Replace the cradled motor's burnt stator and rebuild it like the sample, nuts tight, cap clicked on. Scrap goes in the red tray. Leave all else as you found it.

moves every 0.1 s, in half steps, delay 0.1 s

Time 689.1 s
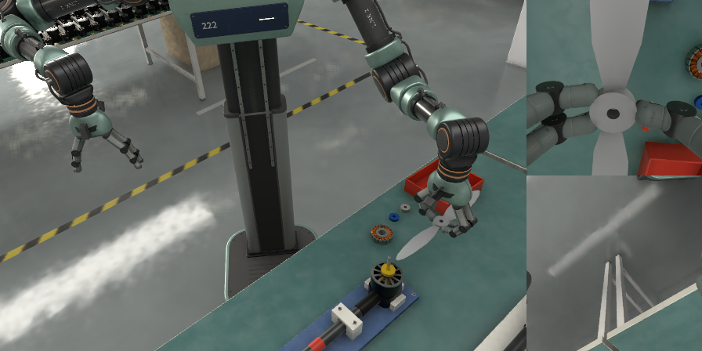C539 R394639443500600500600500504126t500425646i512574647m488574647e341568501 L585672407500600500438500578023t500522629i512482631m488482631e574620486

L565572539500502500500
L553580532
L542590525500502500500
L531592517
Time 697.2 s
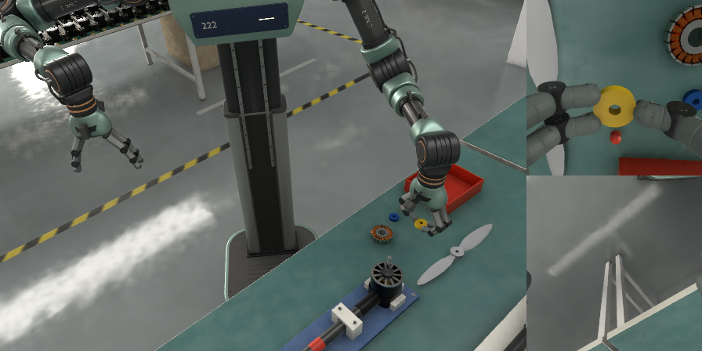C539 R394639443500600500600500504126t500425646i512574647m488574647e341568501 L582694428500600501441499581022t500522629i512483630m488483631e574624506

L537572549
L522560529
L508544512
L500526502i500505498m500504498
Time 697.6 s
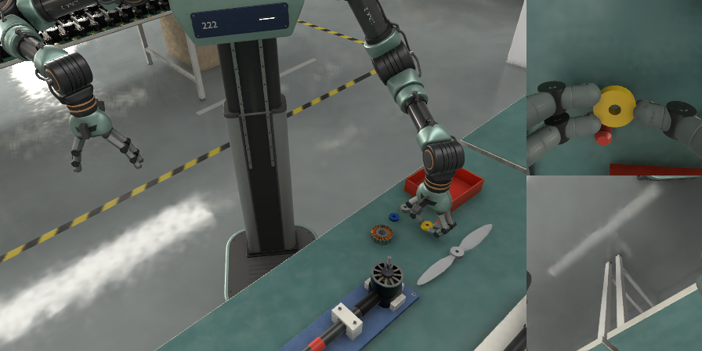C539 R394638443500600500600500504126t500425646i512574647m488574647e341568501 L591710438500600500440500580022t500522629i512483631m488484631e576624511

L500512502t500496499i500504498
hold
hold
L500500502500502500500t500497500i500503499m500503499
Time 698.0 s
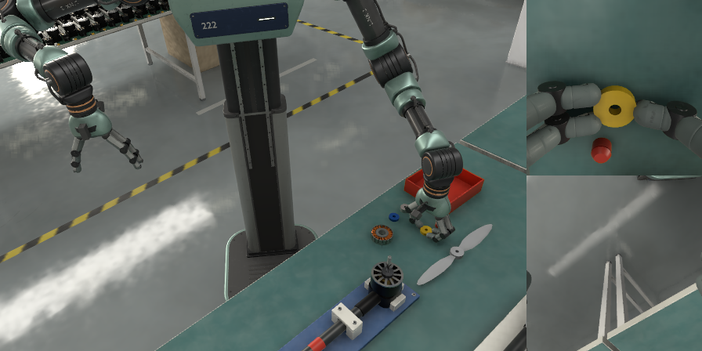C539 R394639443500600500600500504126t500425646i512574647m488574647e341568501 L591712438500600500440500580022t500522629i512483630m488484630e575624511

Lt500499500i500501500m500501500
L500498500500502500500t500501500i500499500m500499500
Lt500502500i500498500m500498500
Lt500504500i500496500m500496500
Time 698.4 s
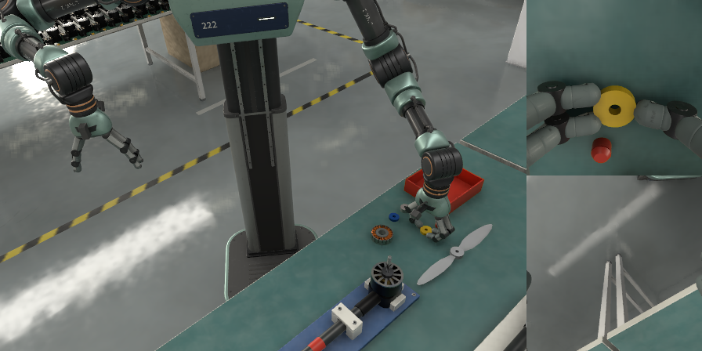C539 R394639443500600500600500504126t500425646i512574647m488574647e341568501 L590712438500600500441500581023t500523630i512482631m488483631e575624510

L502494502t500505500i500495500m500495500
L500482502t500505500i500493500m500492500
L498468500500498500500t500500499i500496500m500496500
L487448485t500499500m500497500
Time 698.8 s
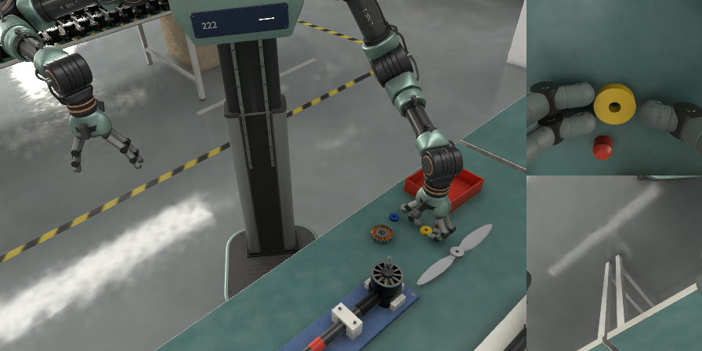C539 R394639443500600500600500504126t500425646i512574647m488574647e341568501 L590710438500600500441500581034t500528629i512477631m488477631e576624512

L474430468t500498500
L461424453
L453426443
L450432436
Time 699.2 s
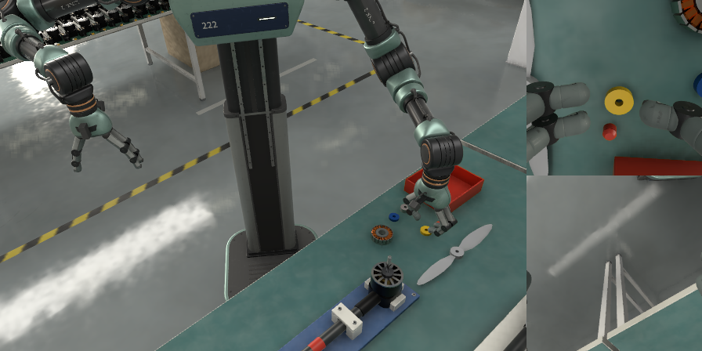C539 R394638443500600500600500504126t500425646i512574647m488574647e341568501 L585698432500600500441500580034t500526629i512476631m488476631e576624509

L447436433
L445438431
L443442431
L443448431
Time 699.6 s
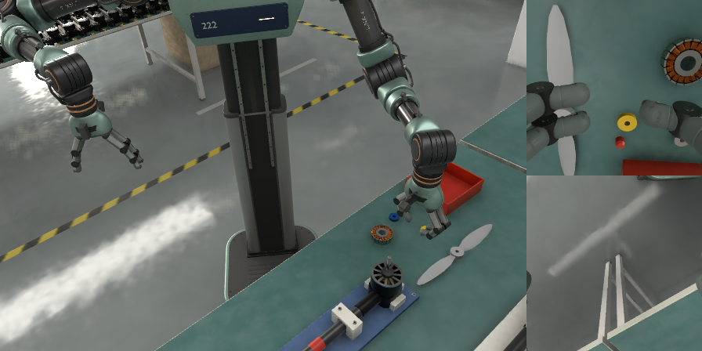C539 R394639443500600500600500504126t500425646i512574647m488574647e341568501 L574684417500600500440500580033t500526629i512476631m488475631e568626497

L442450428
L438454425
L440462426
L447476433
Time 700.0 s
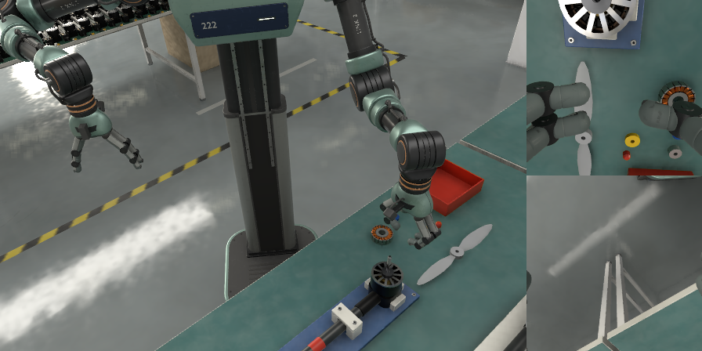C539 R394639443500600500600500504126t500425646i512574647m488574647e341568501 L560673400500600500440500580033t500526629i512476631m488475631e552623477

L458496448
L472520467
L488538487
L498540498
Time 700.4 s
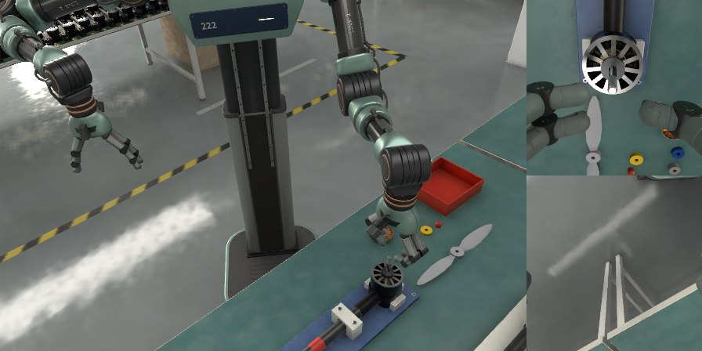C539 R394639443500600500600500504126t500425646i512574647m488574647e341568501 L552674390500600500441500580033t500526629i512476631m488475631e546620469

L502534502
L502518502
L502506502
hold
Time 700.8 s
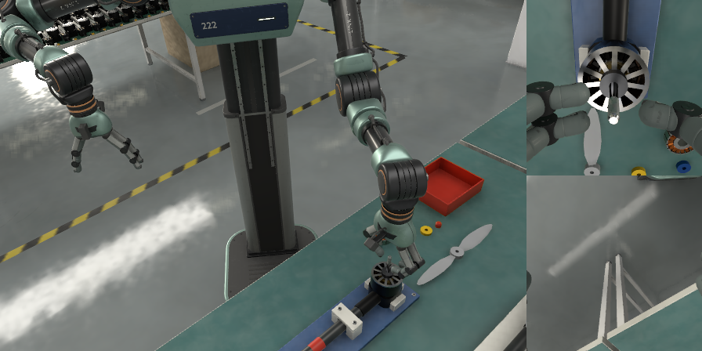C539 R394639443500600500600500504126t500425646i512574647m488574647e341568501 L552680390500600500441500580033t500526629i512476631m488475631e546620469

hold
L502506502
L502518502
L502530502
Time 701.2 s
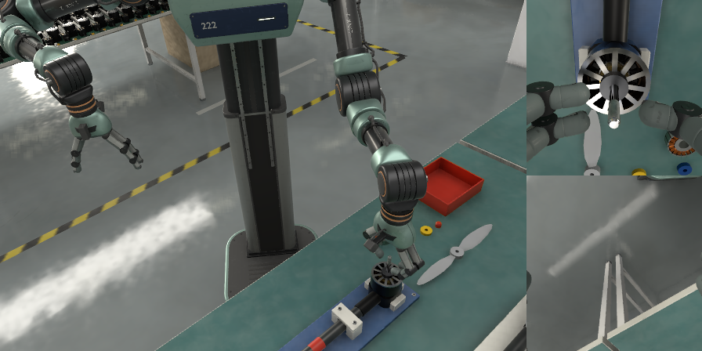C539 R394639443500600500600500504126t500425646i512574647m488574647e341568501 L552681390500600500440500580033t500526629i512476631m488475631e546620469

L502538502
L502534502500504500500
L502524502500508500500t500496500i500504500m500504500
L502512502t500495500i500505500m500505500
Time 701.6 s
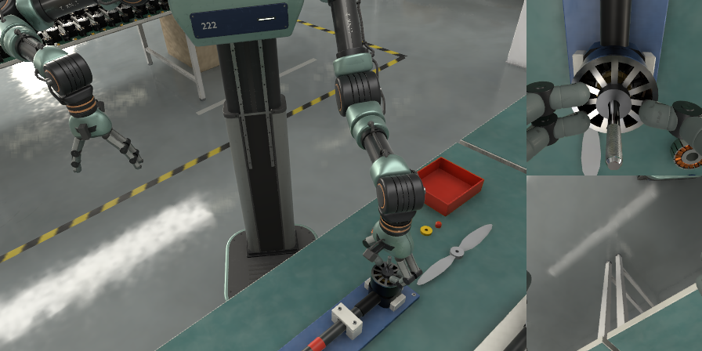C539 R394639443500600500600500504126t500425646i512574647m488574647e341568501 L552688390500600500442500581033t500526629i512476631m488475631e546620469

Li500505500m500505500
L502498502498498500500t500497500i500505500m500505500
Lt500498500i500505500m500505500
L502498502500496500500t500498500i500505500m500505500
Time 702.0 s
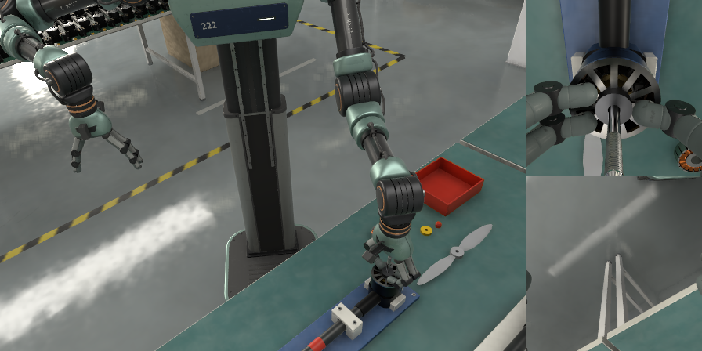C539 R394639443500600500600500504126t500425646i512574647m488574647e341568501 L552689390500600500443500582022t500521630i512482631m488482631e545620469

Lt500497500i500505500m500505500
Lt500502500i500500499m500505500
L502498502500498500500t500499499i500502499m500501499
Lt500495497i500504498m500503498
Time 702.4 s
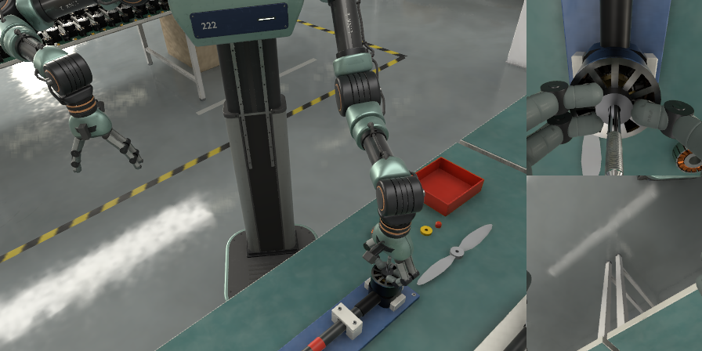C539 R394639443500600500600500504126t500425646i512574647m488574647e341568501 L552689390500600500441500581020t500522630i512484631m488486631e546620468

L500498502500498500500t500491496i500507497m500504497
Lt500493497i500505498
Li500506498m500505498
L502498502t500494498
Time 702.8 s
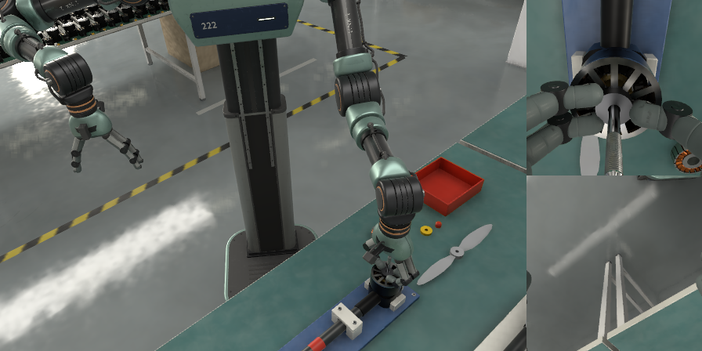C539 R394639443500600500600500504126t500425646i512574647m488574647e341568501 L552689390500600500441500580017t500519629i512484631m488485631e545620468

hold
L502496502
L502486502
L502474500
L502460500
